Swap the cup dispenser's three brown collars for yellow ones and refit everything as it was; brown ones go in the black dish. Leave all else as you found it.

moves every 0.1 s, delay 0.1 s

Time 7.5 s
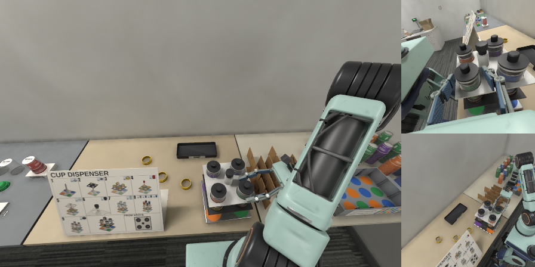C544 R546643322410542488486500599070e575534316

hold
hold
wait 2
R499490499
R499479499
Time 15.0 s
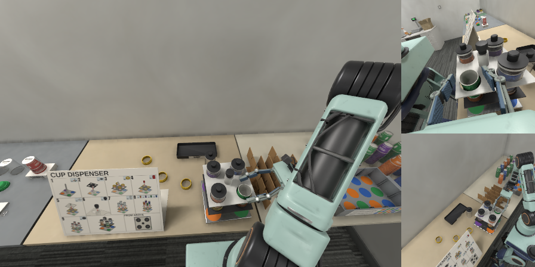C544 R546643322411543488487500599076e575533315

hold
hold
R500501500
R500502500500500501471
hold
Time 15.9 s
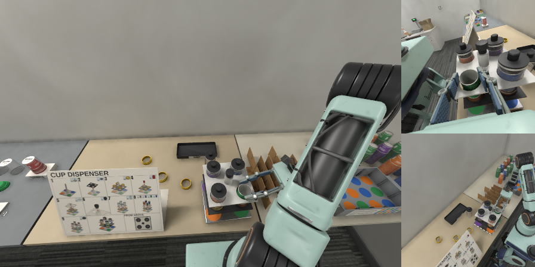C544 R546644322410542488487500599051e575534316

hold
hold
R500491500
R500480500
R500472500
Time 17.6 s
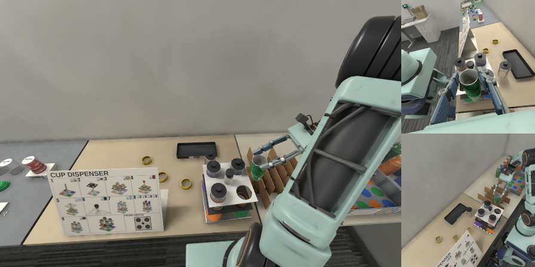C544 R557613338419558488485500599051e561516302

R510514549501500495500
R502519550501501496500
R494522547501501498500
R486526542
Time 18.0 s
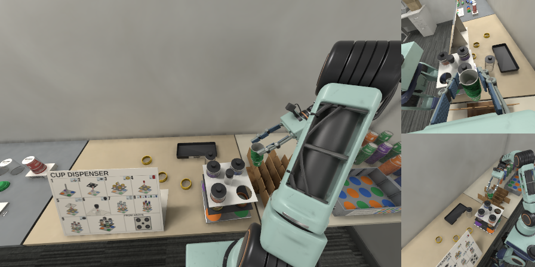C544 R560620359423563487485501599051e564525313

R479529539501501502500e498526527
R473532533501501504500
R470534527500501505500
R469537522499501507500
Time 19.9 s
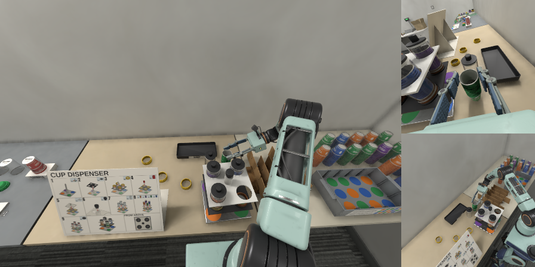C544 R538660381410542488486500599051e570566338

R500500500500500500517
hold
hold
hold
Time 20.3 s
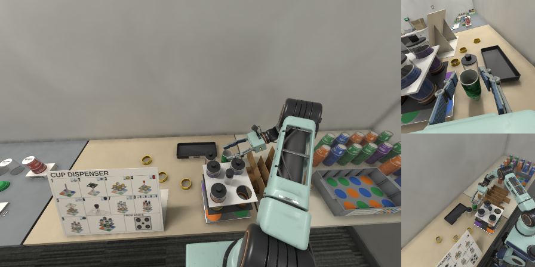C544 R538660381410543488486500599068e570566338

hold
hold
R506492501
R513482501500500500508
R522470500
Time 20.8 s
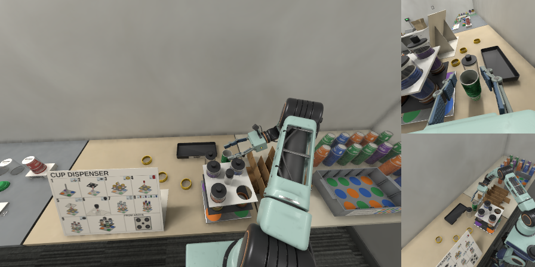C544 R540658382410542488486500599068e570566338

R527464498
R532463492
R533470483
R531482470
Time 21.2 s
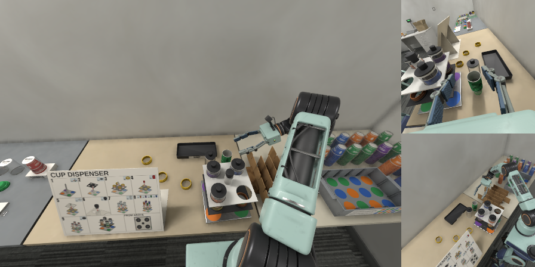C544 R552643379410543488487500599076e574559333

R527495459
R522506453
R517513451
R512519449
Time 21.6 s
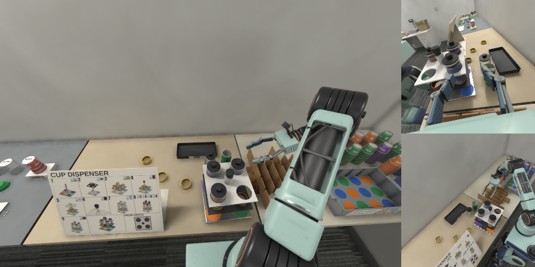C544 R562641365410543488487500599076e579552327

R509521449
R507523449
R504523451
R501522455e508503495
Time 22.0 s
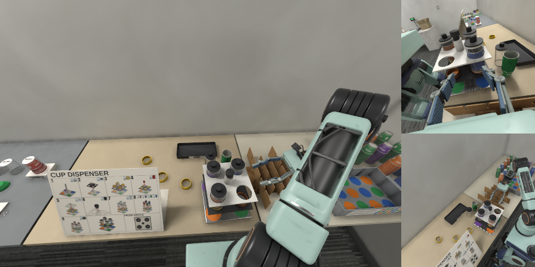C544 R566650343410542489487499599076e585550321

R498520462e506505498
R490516474
R483512483
R478509491
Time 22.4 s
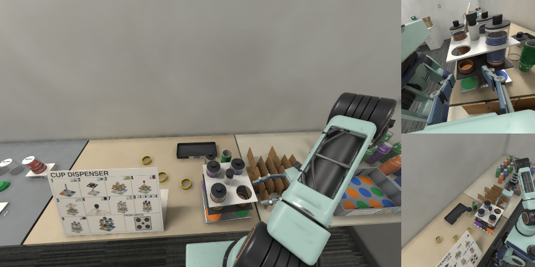C544 R563659325410542488487500599076e588552320

R476508496
R474507497
R474505497
R477503498
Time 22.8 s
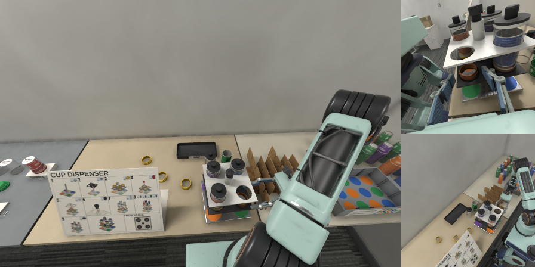C544 R553662323410542488486500599076e586551321

R483502498
R491501499
hold
hold
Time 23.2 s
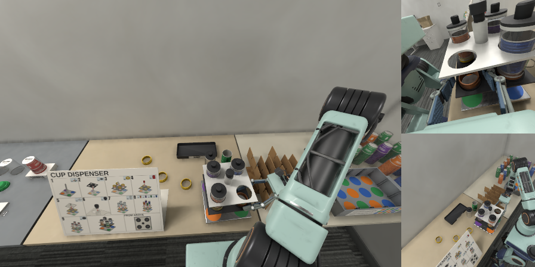C544 R547663322410542488486500599076e583550322

hold
R500500500
R500501500500501500477
hold
R500501500500500500500
hold
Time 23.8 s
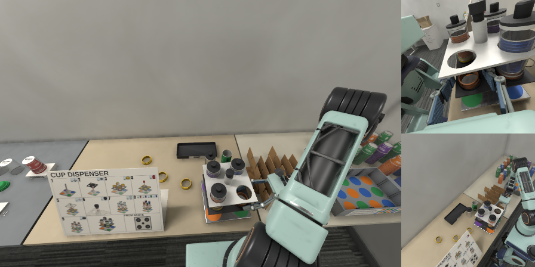C544 R547663322410542488487500599076e584550322

hold
hold
hold
hold
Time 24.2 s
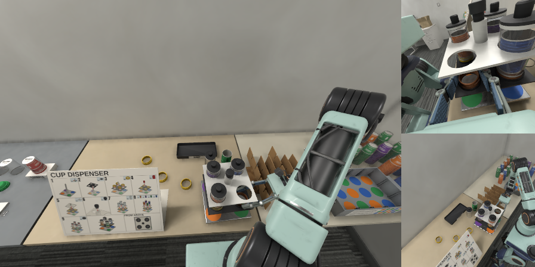C544 R547663322410542488487500599059e583550322

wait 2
R500497500
R500495500
R500495499
R501496500
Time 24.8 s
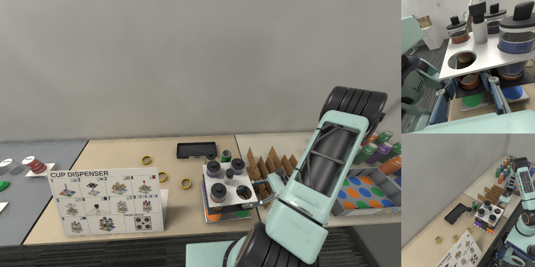C544 R547662322410543488487500599059e583549322

R510496501
R520497503
R528497503
R533496504
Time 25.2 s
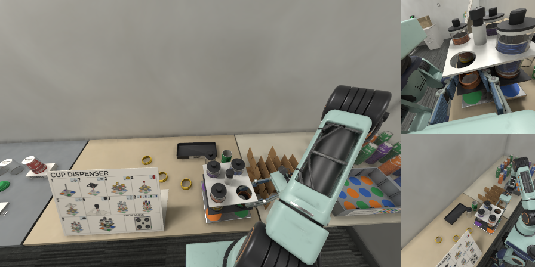C544 R551661323410543488487500599059e584548321

R534495504
R532495505
R525494510500500498500
R518492517501500496500
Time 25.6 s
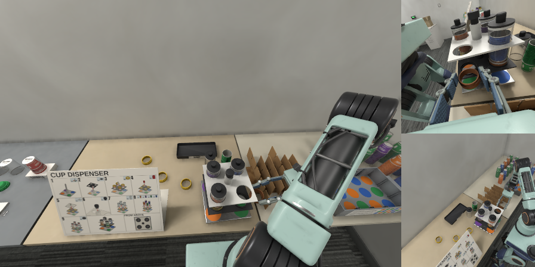C544 R565659325410542488487500599059e588552319

R510488531501501494500
R505484543501501493500
R500483550501501494500
R495484552501502495500
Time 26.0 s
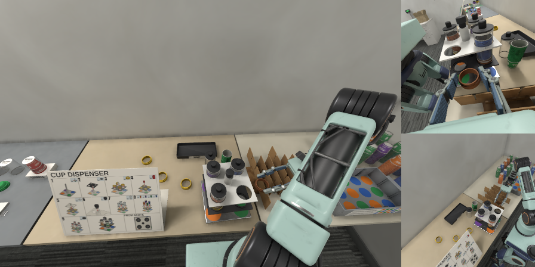C544 R571654337414550489487500599059e585548320

R490486551501502495500
R486487552501502495500
R482490550501503496500
R480492549501503496500
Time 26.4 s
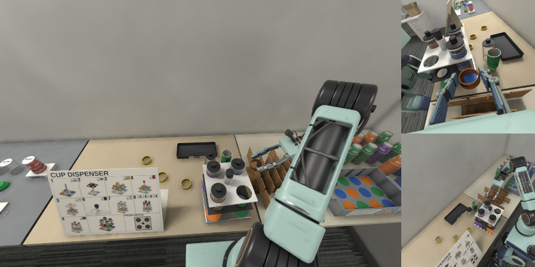C544 R567647360418557491489500599059e577546325

R477495547501502496500
R473498546501502496500
R469501545501502496500
R466505543501502496500
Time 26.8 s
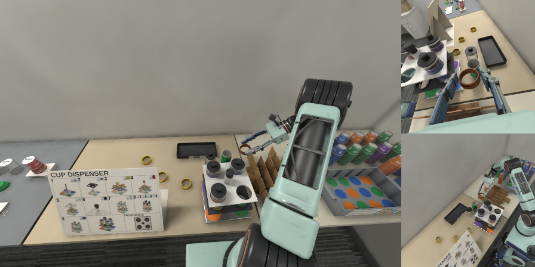C544 R557645380421562493491501600059e570548330

R463509539501502497500e477510515
R462512536501502497500
R461517532501502497500
R460522528501502497500
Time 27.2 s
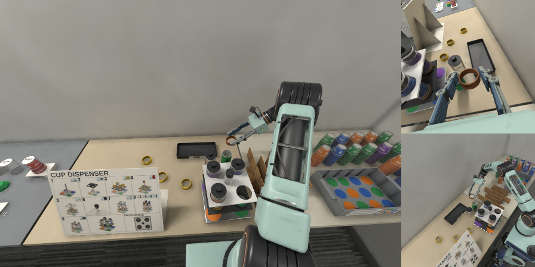C544 R541649398425566495494500600059e560553337

R461529523501502497500
R463533519501502497500
R468535513501501497500
R475533507
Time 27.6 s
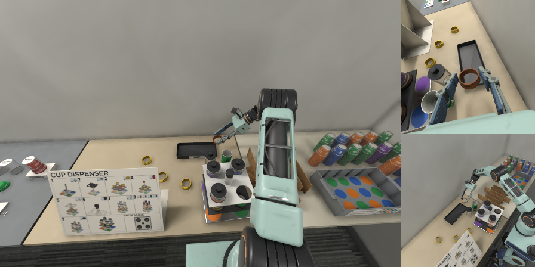C544 R525660408428569497496500600059e552561343

R484526503500501499500
R492517501500501499500
R497508500
hold
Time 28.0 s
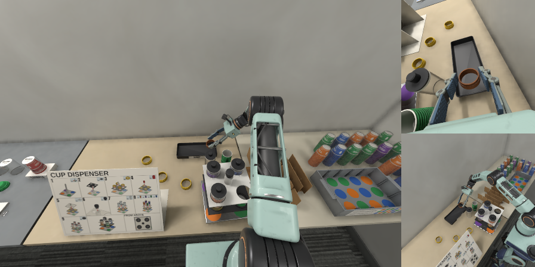C544 R517672410429570497496500600059e548568346

R500500500
hold
R500501500
R499507499
R498514499
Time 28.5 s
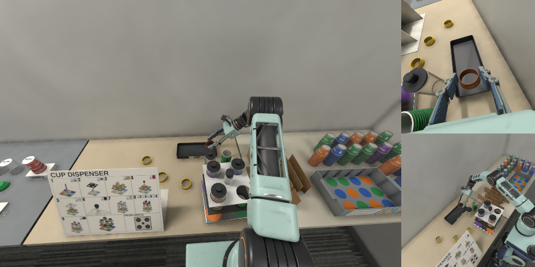C544 R516673410429571497496500600059e548568346

R498518499
R500518500
R500516500
R500513500
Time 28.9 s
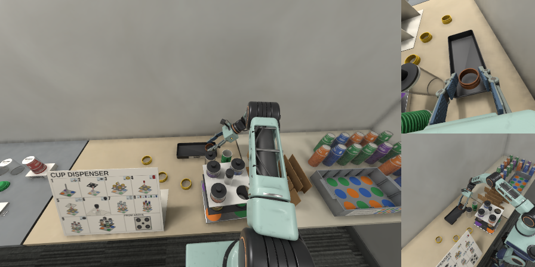C544 R516680410429571497496500600059e548573347

R500507500
hold
R500500500
hold
R500501500500500500510
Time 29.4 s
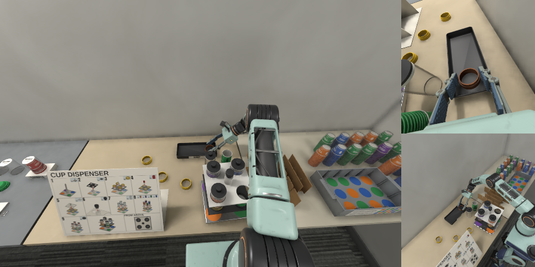C544 R516683410429571497496500600059e548576347

R500501500500500500506
R500500500
hold
hold
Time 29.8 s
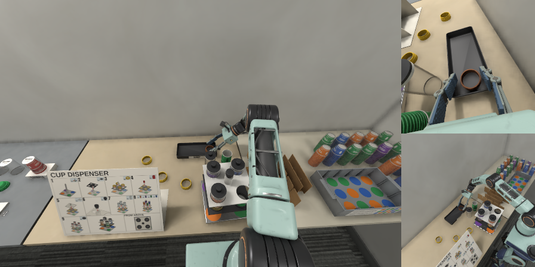C544 R516683410429571497496500600065e548576347

hold
R501491500
R502481500
R502477500500499500500
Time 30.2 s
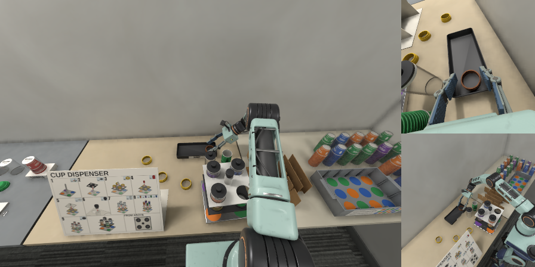C544 R516680410429571498496500600065e548575347

R498478501500498500515
R484482504500494501500
R469486505500491503500
R458491500499489504500
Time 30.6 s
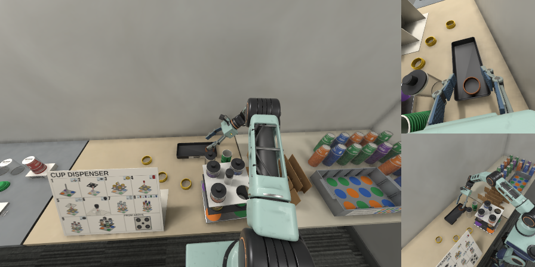C544 R512671411429570493490499600076e547570347

R452492494499488505500
R451494486499489505500e477508505
R452496480498489506500e477504501
R455498474498490506500
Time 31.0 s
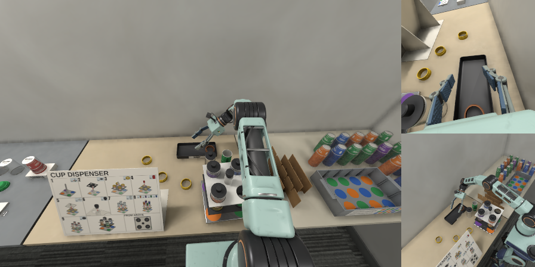C544 R492668407426565480474500596080e538574348

R457499469498490506500
R461501466498490505500
R463502464498491505500
R465505462497491506500
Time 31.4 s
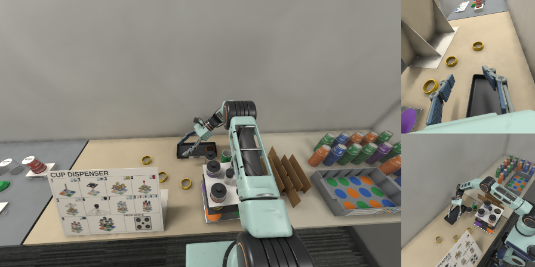C544 R474668394425558467460500591080e530573348

R467507460497491506500
R469511460497491505500
R471513460497491505500
R475517465496492505500
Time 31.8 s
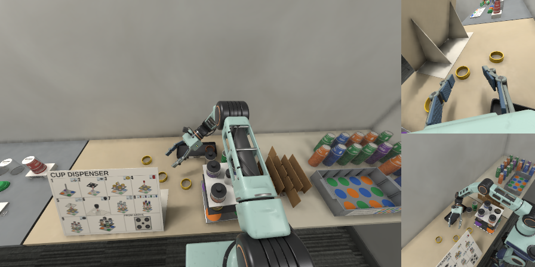C544 R460672377426550455448500585080e524573348

R480519471496493505500
R487517482497495504500
R492513490499497502500
R497507496499499501500
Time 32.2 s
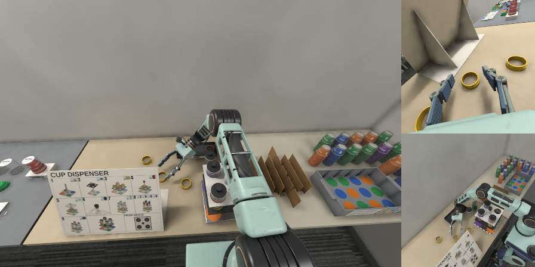C544 R452679366428543446440500580080e520581349

hold
R500500501500500500500
hold
R500501500
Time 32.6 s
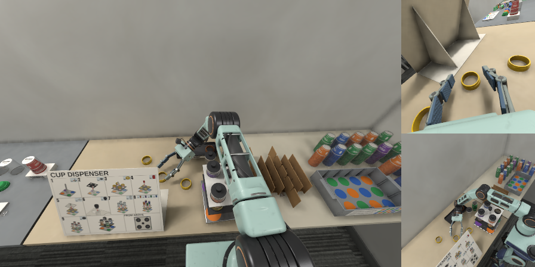C544 R451680365428543445440500580080e519584349

R498507498
R495513496
R494514496
R495512498
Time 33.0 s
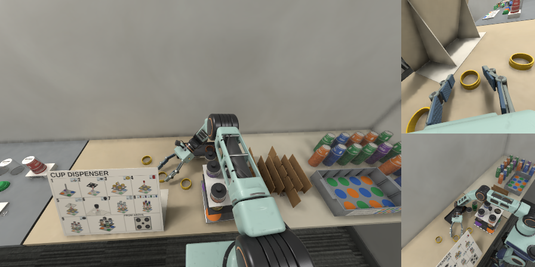C544 R450684364428543445440500580080e519586349

R498507499
hold
R500500500
R500500500500500500473
hold
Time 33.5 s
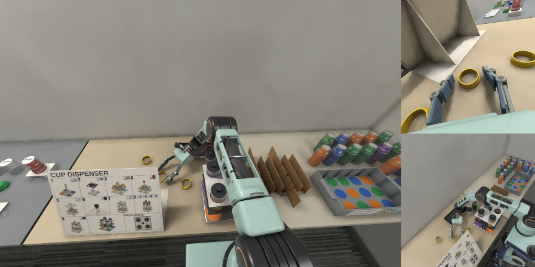C544 R449686364428543445440500580080e518589349

hold
hold
hold
hold
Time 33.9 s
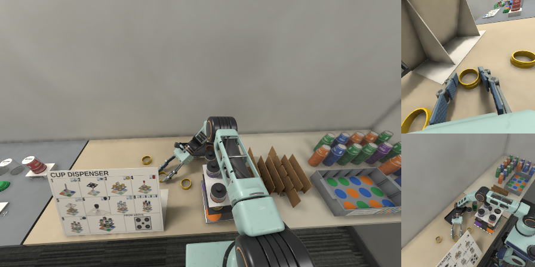C544 R449686364428542445440500580058e518589349

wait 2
R500489500
R500477499
R502462499500501501500e502464497
R506453498499502502500
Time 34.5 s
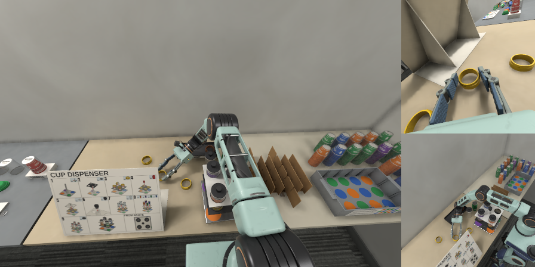C544 R449681364428543446440500580058e519584349

R512447497498502502500
R517448495498502502500
R522449493498502502500
R526452492498502502500
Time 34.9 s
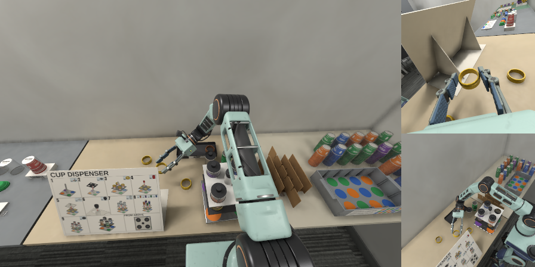C544 R454660362424540448443500582058e523563345

R530454491499502502500
R534458490499502502500
R538461488498502501500
R541464488498502501500
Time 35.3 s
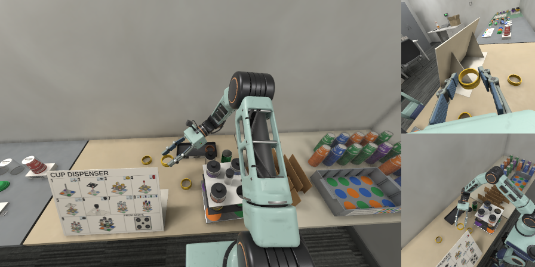C544 R466640359421538451447499585058e532545338

R542468487499502501500
R545471487499502501500
R547475487499503501500
R549478487499503501500
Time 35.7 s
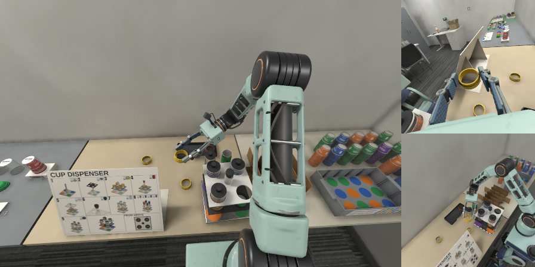C544 R485626353419537455451500587058e542532328

R550482486499503501500
R551486485499503500500
R552490485500503500500
R552493486500503500500
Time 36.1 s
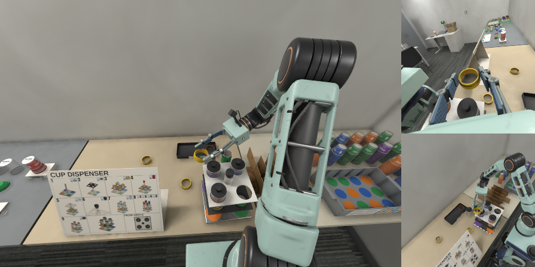C544 R506617347416536460457500590058e550525319

R554498485500503500500e518499493
R553503485500504500500
R553508485499504499500
R552512485499504499500
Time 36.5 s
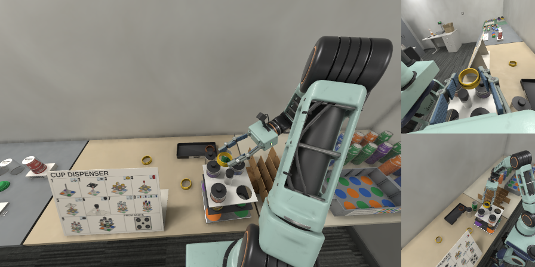C544 R529616340413536465463499593058e559525315

R550517486500504499500
R549522486500504499500
R547528487501505498500
R543533487501505498500
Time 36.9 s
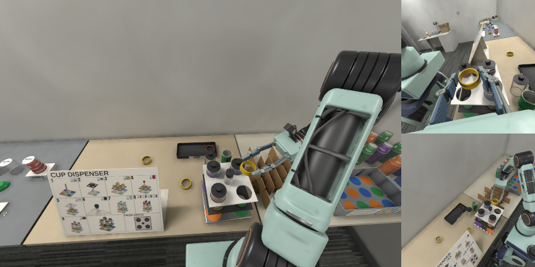C544 R551623334411536471469500595058e570531315

R538539488500505498500
R532543489500505497500
R524547490501506497500
R516549491501506497500
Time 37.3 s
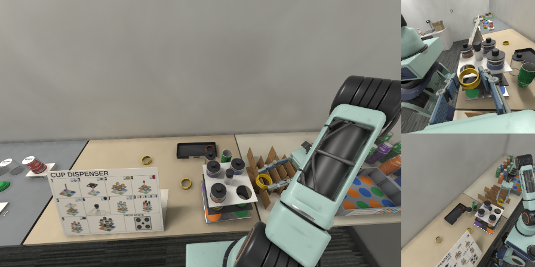C544 R566636329410538478476500597058e583543317

R503542492500506497500
R491532494500505497500
R480521495
R474510496500501499500
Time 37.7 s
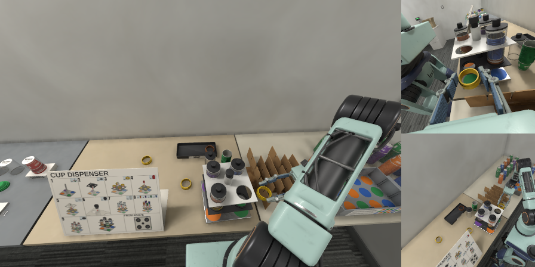C544 R570657325410541487485500599058e590553318

R471505497500501499500
R471504497
R471504496
R472503496
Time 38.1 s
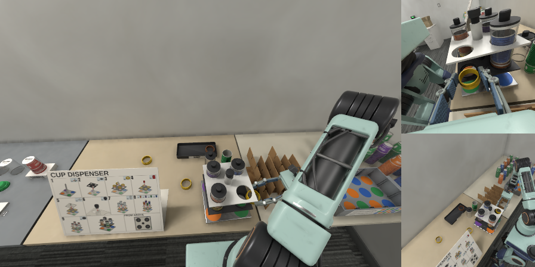C544 R558660324410543488487500599058e587550319

R476502497
R482501498
R490500499
hold
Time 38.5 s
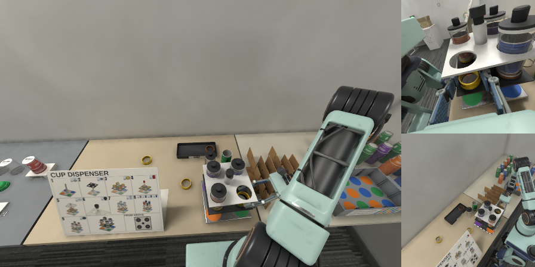C544 R547662322410543488487500599058e584548321

hold
hold
R500501500
R500502500
R500504500
